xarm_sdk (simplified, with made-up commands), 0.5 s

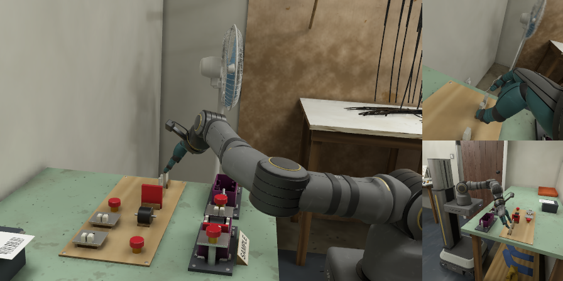R 565 -323 66, 55 -2 -83, -3 -100 0, 30, tips 13 10 104, 13 67 105, 5 37 62. Base. Camera 386 771 485, 6 -95 -30, -99 -8 6
arm.set_servo_cartesian([565.0, -322.7, 66.0, 180.0, -33.7, -1.8])
arm.set_gripper_position(311)
arm.move_thumb(13.0, 9.7, 104.5)
arm.move_index(13.1, 66.7, 105.0)
arm.move_middle(4.8, 36.8, 62.2)
base.move(0.0, 0.0, 0.0)

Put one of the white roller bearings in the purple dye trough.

arm.set_servo_cartesian([570.7, -322.6, 58.1, 180.0, -33.8, -1.8])
arm.set_gripper_position(258)
arm.move_thumb(13.0, 14.0, 104.5)
arm.move_index(13.2, 65.3, 105.0)
arm.move_middle(5.8, 36.8, 62.2)
base.move(0.0, -0.1, 0.0)
